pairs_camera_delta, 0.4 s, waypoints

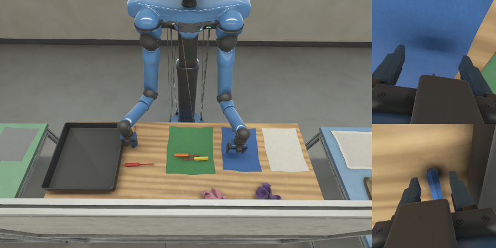R -365 135 1374, -1 54 84, -100 4 -4, 51. L 322 179 1336, -1 54 84, -100 -1 -1, 94. Base. Camera 1278, 1 -54 -84

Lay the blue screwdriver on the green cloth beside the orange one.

R: position x=+1 y=+17 z=+27 rotation rx=+0.4 ry=+0.0 rz=+0.0 | L: position x=+0 y=+0 z=+0 | base forward=+0 left=+0 turn_left=+0.0
